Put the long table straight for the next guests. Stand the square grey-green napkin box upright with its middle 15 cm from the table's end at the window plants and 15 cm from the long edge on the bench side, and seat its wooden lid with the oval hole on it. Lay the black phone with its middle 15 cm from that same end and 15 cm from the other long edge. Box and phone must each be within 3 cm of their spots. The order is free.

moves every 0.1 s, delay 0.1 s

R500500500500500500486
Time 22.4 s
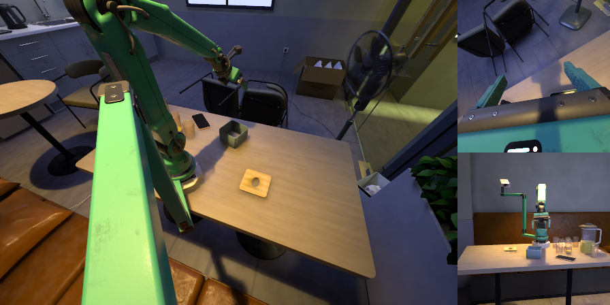C546 R510583440538571559578509439110

R498502501500501502500
R495505501501504505500
R488511503503509512500
R479518505504515520500
R471525507505521527500
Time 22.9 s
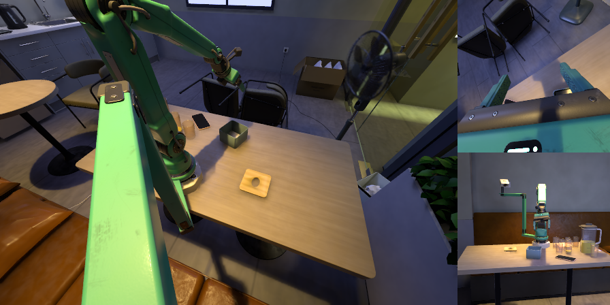C546 R507585441536573558574516434096

R466530509504526531500
R463533509504530533500
R461534509502532534500
R460535510501534533500
R460535510499535531500
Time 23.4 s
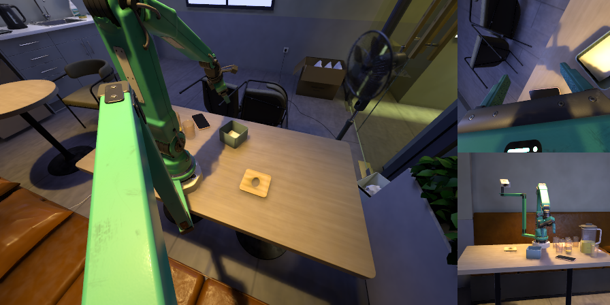C546 R494598444523583551530544415096

R460534510498536530500
R460534509497537528500
R460533509495538526500
R460533509494538524500
R460533509492539522500
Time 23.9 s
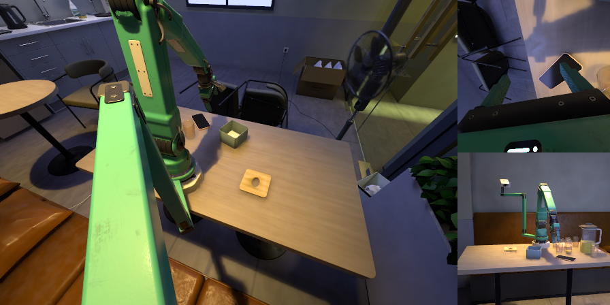C546 R478612448511591539467540415096

R460534509491540520500
R462532508490539518500
R464530507490537515500
R470524505491531511500
R478518504494523507500
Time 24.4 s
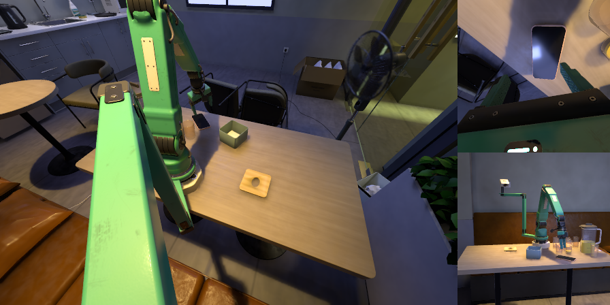C546 R463625451503597523420516442096

R486511503496514504500
R493506502498507502500
hold
hold
hold
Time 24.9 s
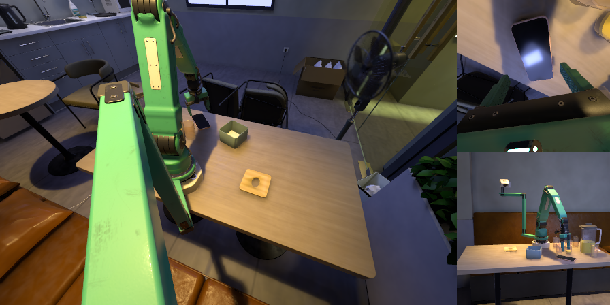C546 R459629452501598518411509456096

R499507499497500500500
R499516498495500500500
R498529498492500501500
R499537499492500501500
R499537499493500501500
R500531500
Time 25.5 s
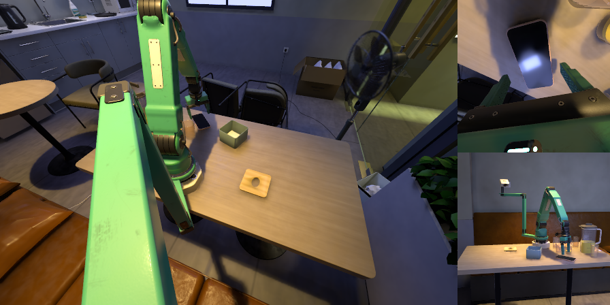C546 R458636452501599510411505456096

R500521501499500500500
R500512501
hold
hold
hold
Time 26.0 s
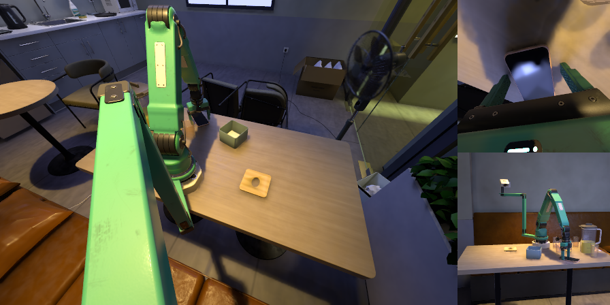C546 R458645452501600507410504456096

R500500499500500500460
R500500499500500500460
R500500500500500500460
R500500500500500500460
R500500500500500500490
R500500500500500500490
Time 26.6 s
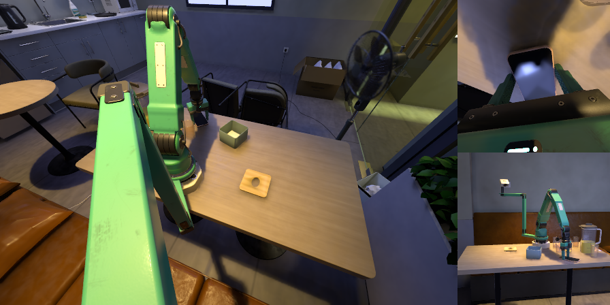C546 R458645452501600508411504456075

R500500500500500500490
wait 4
R500493500
R500484500
R502468500
R507456498501502500500
R520452492504506500500
R534456486507511499500
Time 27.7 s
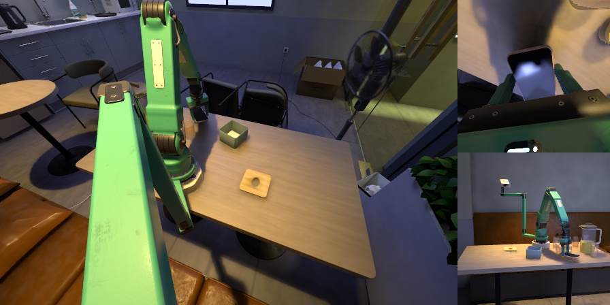C546 R460635451501600508410504456075

R549464479510515498500
R559470475512518497500
R566473472513520497500
R569475471513521496500
R571478469511522495500
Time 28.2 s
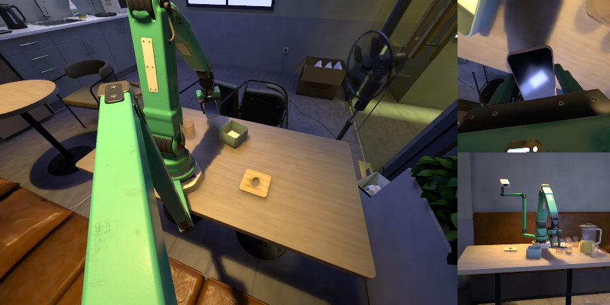C546 R480621443507597522403511479075

R572481468510522495500
R573484467508523495500
R574486466507523495500
R575489465505523496500
R576491465504522496500
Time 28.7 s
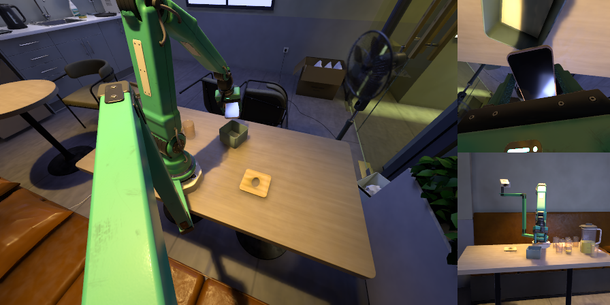C546 R508614430521593529402518512075

R576494464503521497500
R576496463502521497500
R576498462501520498500
R576501462501519499500
R576503461500518500500
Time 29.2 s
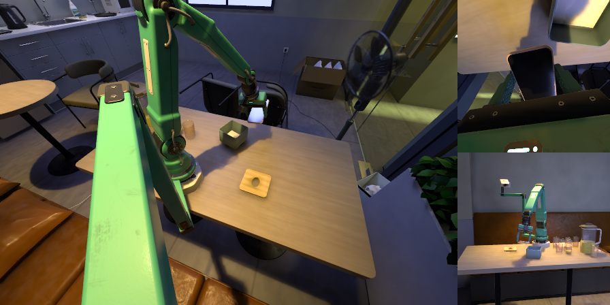C546 R538612416532591525411520540075

R575506461499517501500
R575508461498516503500
R574511461497515505500
R573514462497514508500
R571518462496514510500
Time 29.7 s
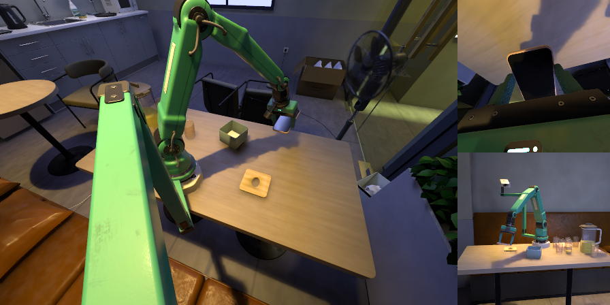C546 R568614401533593515422518559075

R569521463496512511500
R566522464496511512500
R560522468496509512500
R554522471497508512500
R547524475497507511500
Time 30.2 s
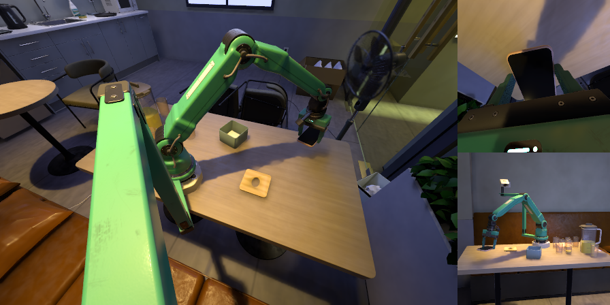C546 R594622387518598505430510570075

R539531479498506509500
R528536485499504507500
R517534491
R508526496
hold
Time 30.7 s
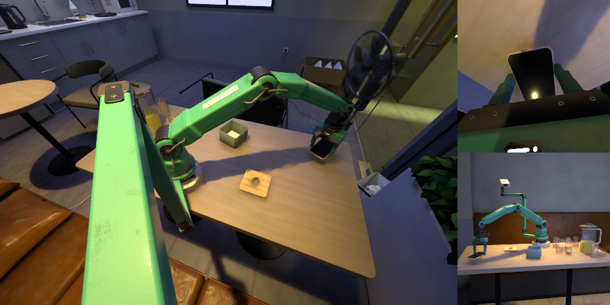C546 R607635380507600501434504575075

R501506500
R500502500
hold
hold
R499503500
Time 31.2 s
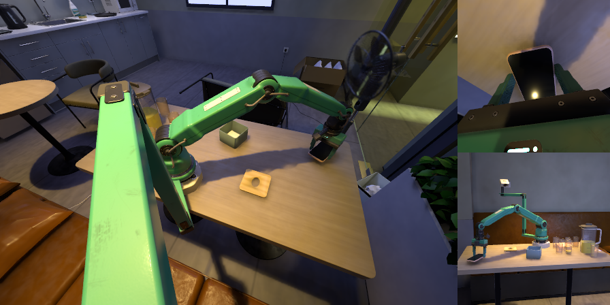C546 R608638380507600501434504575075

R498508500500500499500
R497514500
R497517500
R498515501
R499512501500500500521
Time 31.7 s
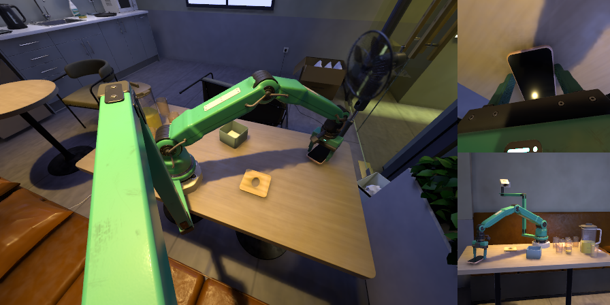C546 R607642380508600501434504575075

R499507501
R499504500
hold
hold
hold
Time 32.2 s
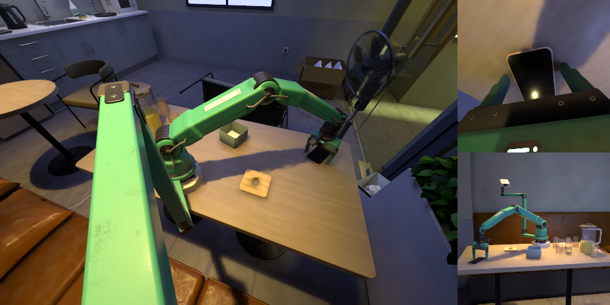C546 R607645380508600501434504575096

R500494500
R500485500
R499470501500500499500
R495459502500500498500
R485457505501501495500
R474462508502502492460
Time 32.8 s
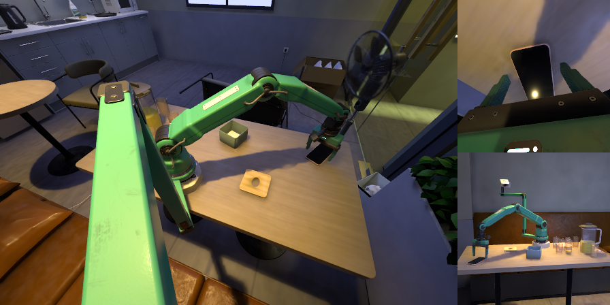C546 R606637380509600502434504575096

R463471512504503488460
R456477515505503486460
R451481517505503486460
R444483518506502486500
R436484521507502487500
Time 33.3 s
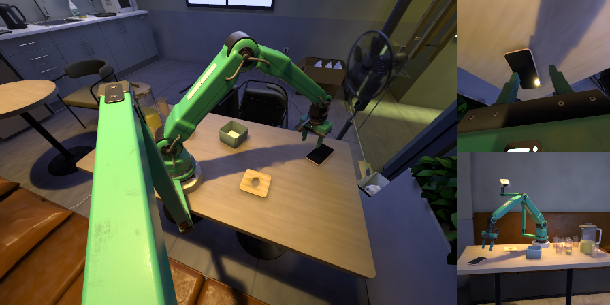C546 R592625385524597506438511577056

R430486522507502490500
R427489523507501493500
R425493523506500497500
R424496524505499500500
R423499524504498503500
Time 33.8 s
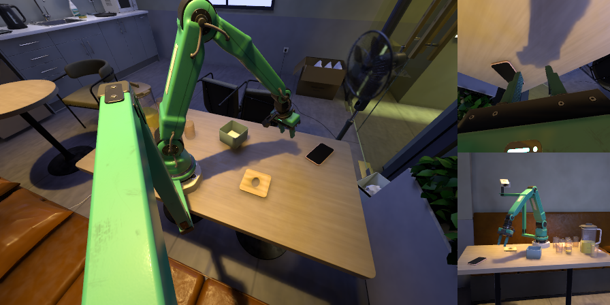C546 R565619393538591515441512580044

R423500524504497504500
R423500524503495505500
R423499524503494505500
R423498524502493506500
R423498524502491506500
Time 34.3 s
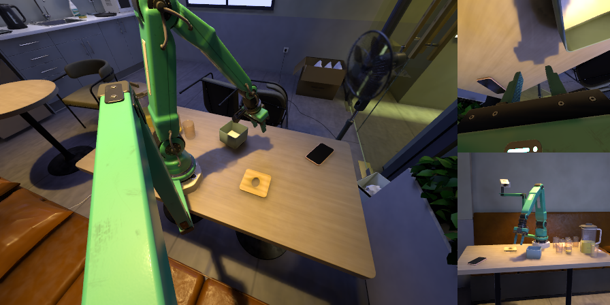C546 R535618402534592522437505577044

R424497524501490506500
R426497523501488506500
R431497522500488505500
R439497519500489505500
R453497515500491504500
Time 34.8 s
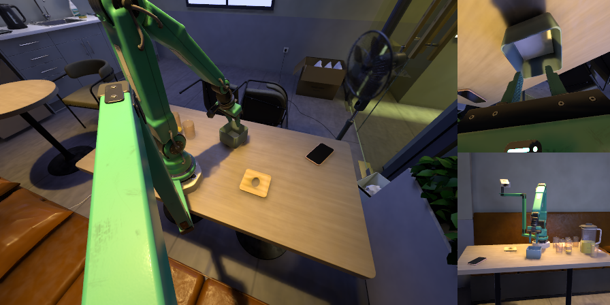C546 R505617411524593527427499568044

R467498511500494503500
hold
R491500504500498501500
R496500502
hold
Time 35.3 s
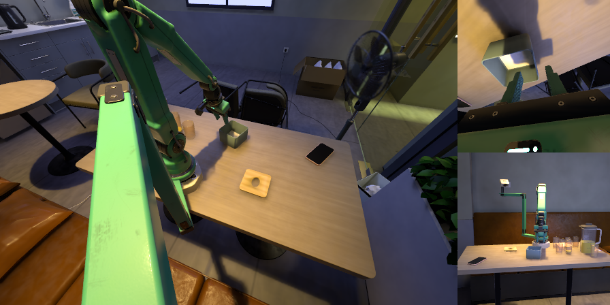C546 R493616414519594529421496562044

hold
hold
hold
R502506503
R504513507501501500500
R507524512
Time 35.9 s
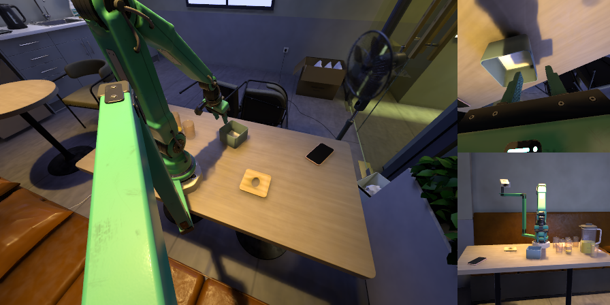C546 R492617415519594529421496561044

R509533515
R510538515501501500500
R510538513
R509533510
R507526508
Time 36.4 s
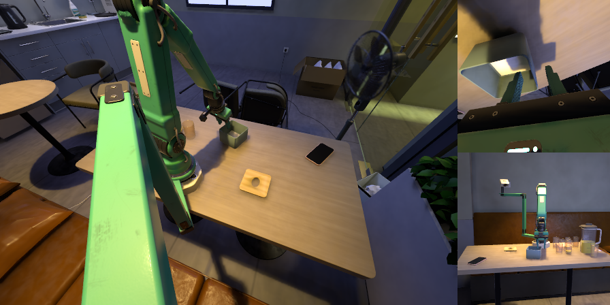C546 R496631421519593530422496562044

R504516505
hold
hold
R500501500500500500460
R500500500500500500460
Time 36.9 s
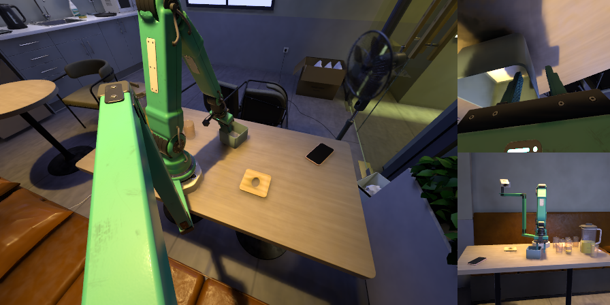C546 R498636422519593530422496563044

R500500500500500500460
R500500500500500500464
hold
hold
hold
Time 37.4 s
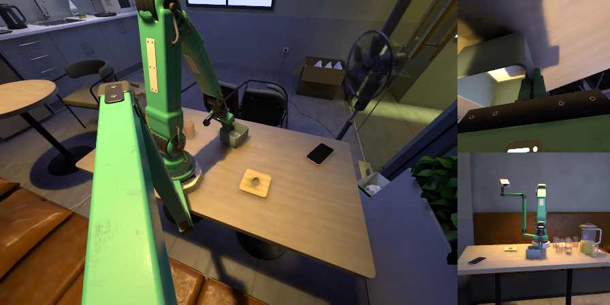C546 R499635422520593530422496562003

hold
hold
hold
R493496504
R493487504501501501500
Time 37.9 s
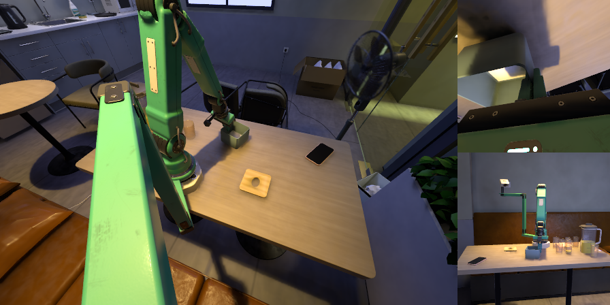C546 R499635421520593530422497562002

R495472502
R503460497500502500500
R513459487500506500500
R523465476500510500500
R535476464500516499500
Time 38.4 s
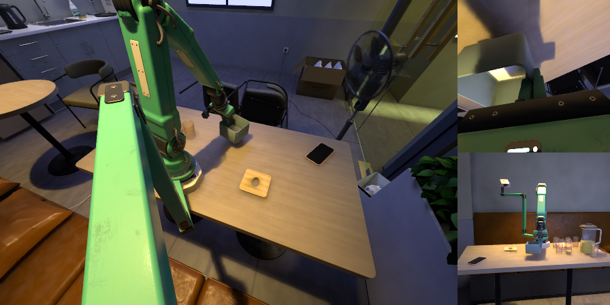C546 R499623420520593530425495566002

R544484454500519499500
R550490448500522499500
R552493444500523499500
R553494443500524499500
R554495442500524498500
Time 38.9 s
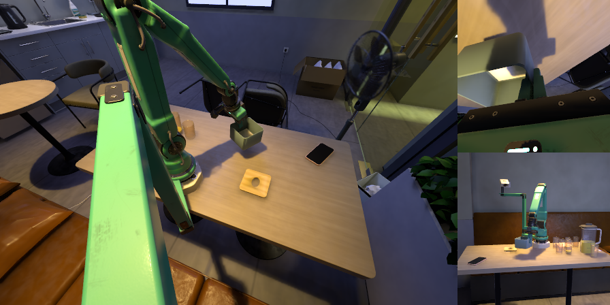C546 R516617403528593523445496584002

R554496441500524498500
R555497440500523498500
R555498439500522498500
R555499439500521498500
R555499438499520498500
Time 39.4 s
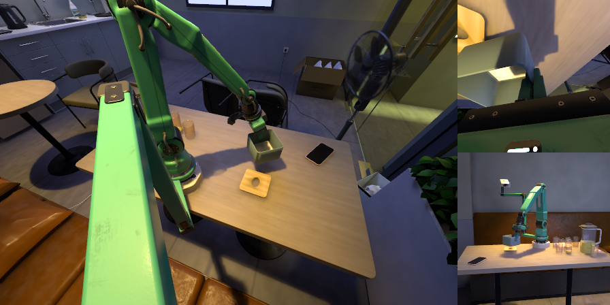C546 R538616381536592513475496597002

R555500437499519498500
R555501436499518499500
R555502436499517499500
R555503436499516500500
R554503437499514500500
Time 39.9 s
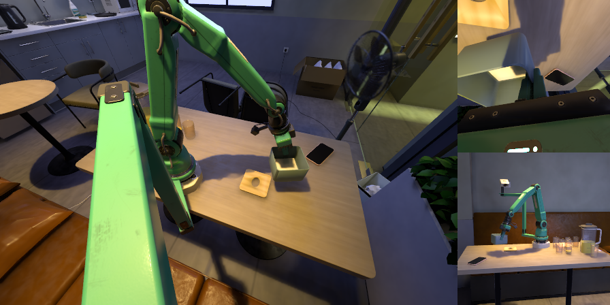C546 R559616357539592503500497600002

R554504437499513501500
R553506438499512502500
R552507439500511502500
R548510444500510502500
R539519454500507502500
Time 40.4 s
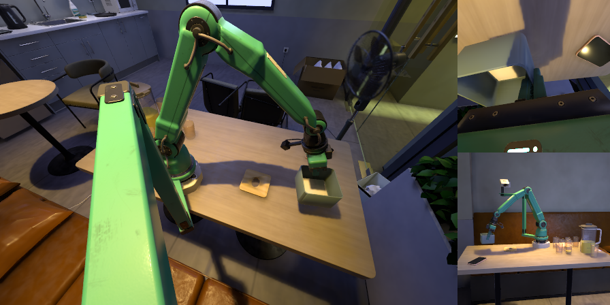C546 R581618334537593496518498598002

R528528467500505501500
R516530480
R507526490
R502516495
hold
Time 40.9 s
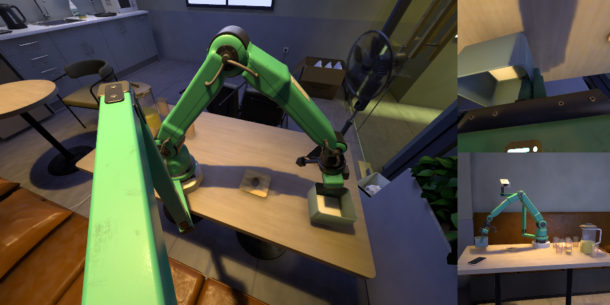C546 R590628323535593493523498597002

R500503499
R500501499
hold
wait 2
R500504499
R499509499499499500500
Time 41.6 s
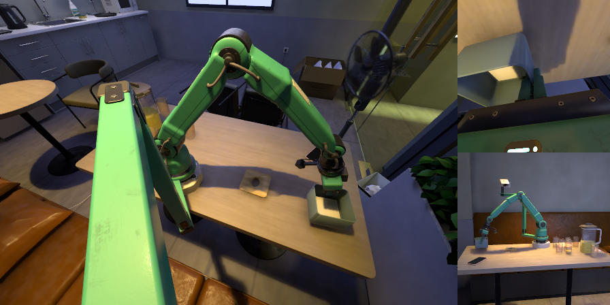C546 R590629323535593493524498597002

R499515499
R499517499499498501500
R499515499
R499512499500499500534
R499508499500500500500
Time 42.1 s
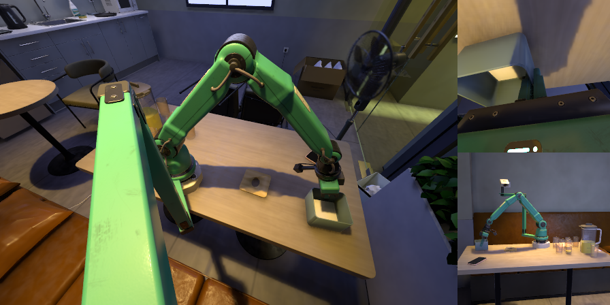C546 R590635323535593493522499598002

R500504500
hold
R500500500
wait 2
R498493500
R494485501
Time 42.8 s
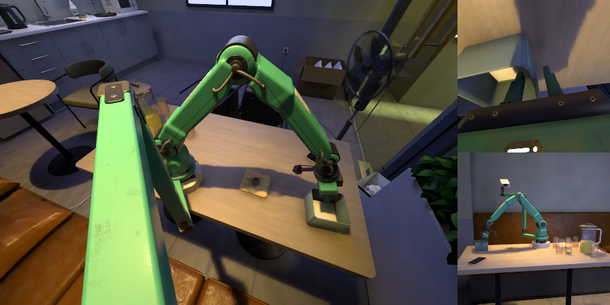C546 R590636323535593493522499598036

R488469502
R482457505
R474453509501501500500
R465459515502502501528
R455475522503504501500
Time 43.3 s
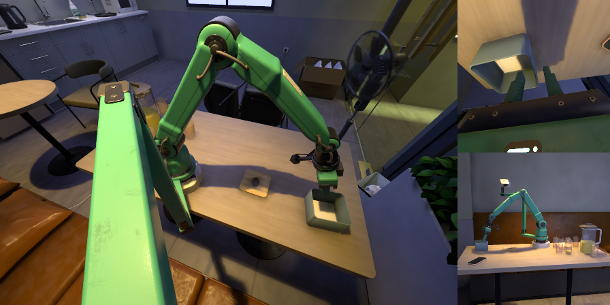C546 R583622325535593493522498597036

R446491530504506502500
R438501536505507504500
R433505541506507506500
R431510542506507509500
R431515542505506511500
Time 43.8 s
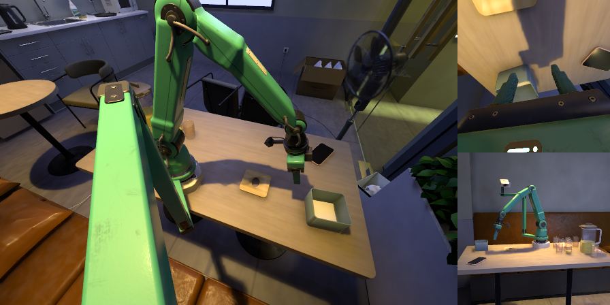C546 R560619337531595497530493595064

R435521539504504514500
R442524535503503514500
R455522527502502513500
R469518519501501509500
R483510511
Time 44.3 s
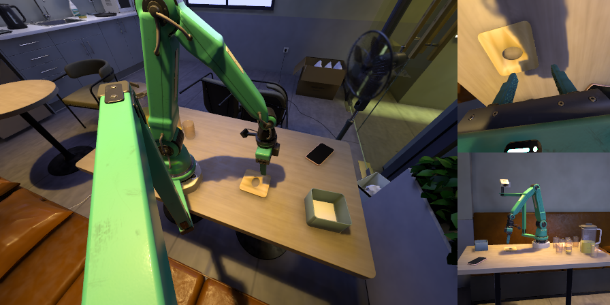C546 R537627351514599500537494593064

R492505505500500503500
hold
hold
hold
R500507500500500503500
R499515499500500505500
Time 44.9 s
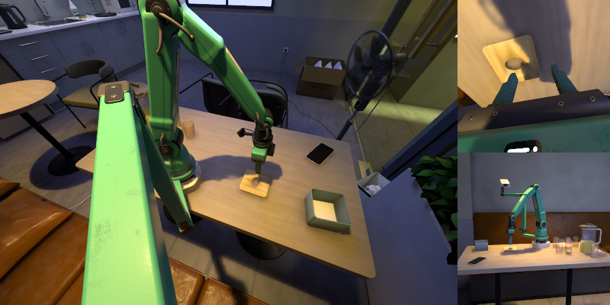C546 R533629353510599500537496593064

R498527499500500508500
R498535498500500509500
R498535499
R499529499
R499519500500500501500
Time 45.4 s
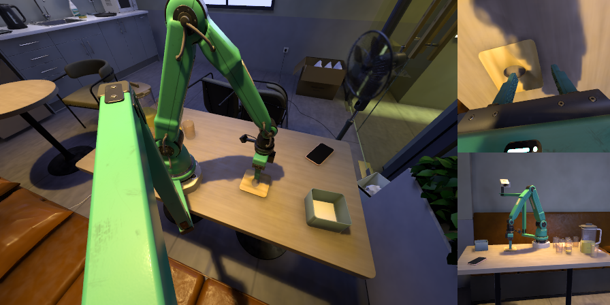C546 R533639353501600500537500593064

R500511500
hold
hold
hold
R500500500500500500460
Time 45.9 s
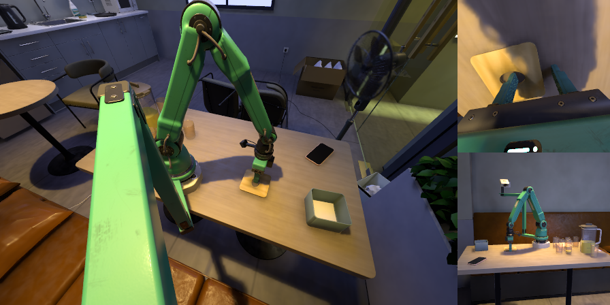C546 R533644352500600500537500593064

R500500500500500500460
R500500500500500500460
R500500500500500500460
R500500500500500500470
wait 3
R500493500
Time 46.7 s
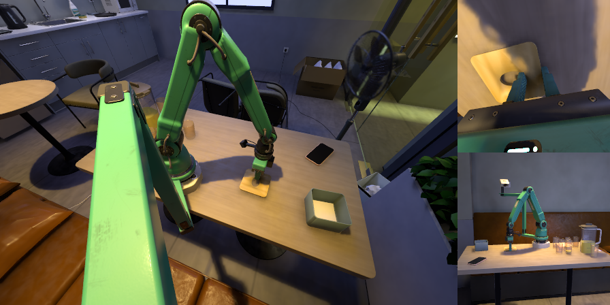C546 R533644352500600500537500593030

R500483500
R501466500
R503451499500500499500
R511440494500500496500
R521437488500500493500
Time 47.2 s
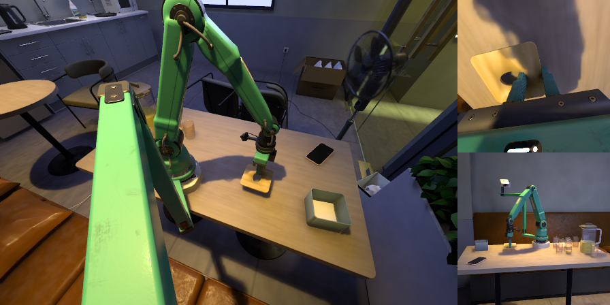C546 R533633352501600500537500593030

R538443479500499489500
R551453471499498486500
R562466464498497486500
R568477460497496488500
R571488457497495494500
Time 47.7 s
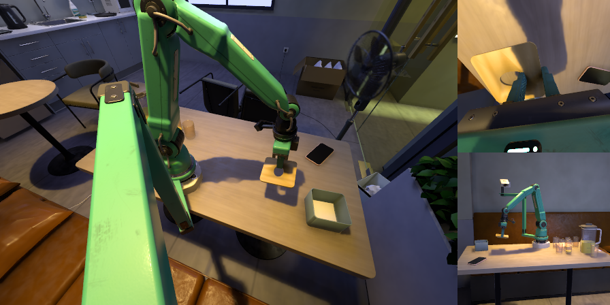C546 R551613343516599499535495594030

R570495456497494499500
R564499459498494506500
R557501463500494510500
R548504468501494513500
R540507473502494514500
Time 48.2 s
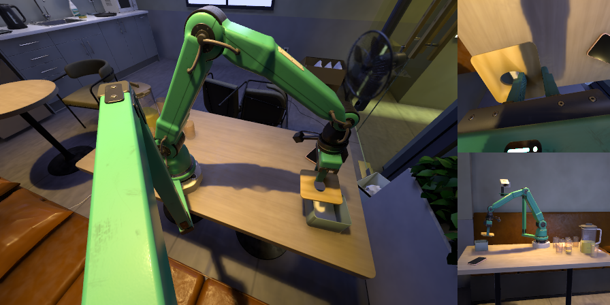C546 R577610327513599498527499596030

R530512480502496511500
R519516488501497507500
R509517495
R504514498
R501508499500500500500
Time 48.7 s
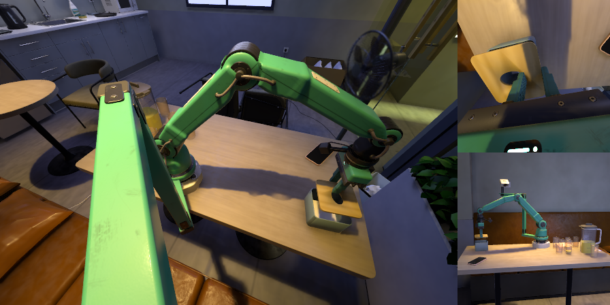C546 R587615320500600500522500597030

R500504500
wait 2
R500500500
hold
R500501500
R500505500
R500510500
